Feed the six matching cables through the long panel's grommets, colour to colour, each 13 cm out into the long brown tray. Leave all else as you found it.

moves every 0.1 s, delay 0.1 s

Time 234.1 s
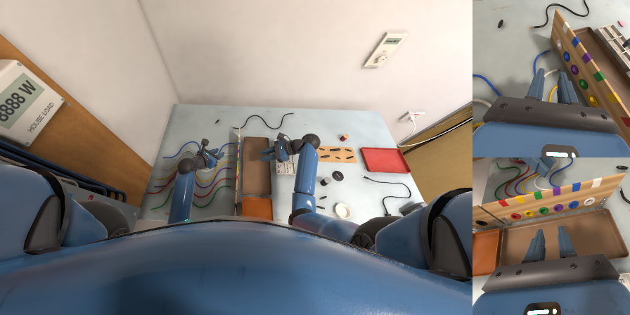C562 R534675347421562504506500600028e562650267 L482678354546562564581500442028e449652238

L492502499500516500500
L491502499500518500500
L491502498500518500500
L491503498500518500500
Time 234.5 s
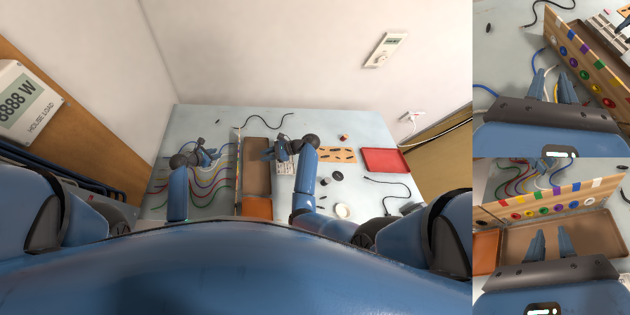C562 R534676347421562504506500600028e562650267 L479679354561561550563500423028e451653245

L491503498500518500500
L491502497500518500500
L490502497499518500500
L490503498499518500500
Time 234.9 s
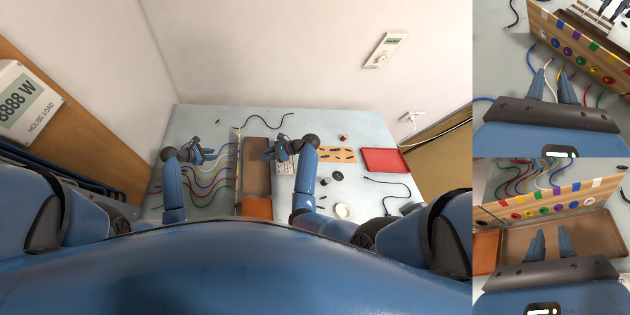C562 R534675347421562504506500600028e562650267 L474680353573561531539500408028e449653257

L490502498500518500500
L489502497500518500500
L490502497500517500500
L494501499500511501500
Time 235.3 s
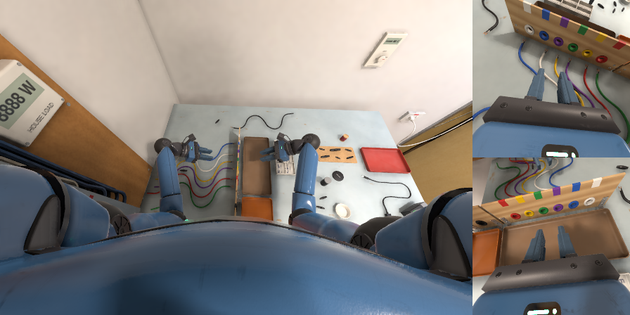C562 R534676347421562504506500600028e562650267 L470681351579561511513500401028e445651268

hold
hold
hold
hold
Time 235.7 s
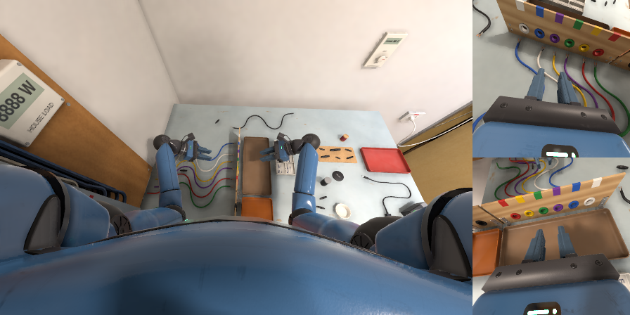C562 R534676347421562504506500600028e562650267 L469681352578562508510500400028e445651270

R495503487500500502488 L507504489500497499494
R489506474500500503500 L515508478500494498500
R486507464501500504500 L520510470500492498500
R484509459501500505500 L523511465500491498500
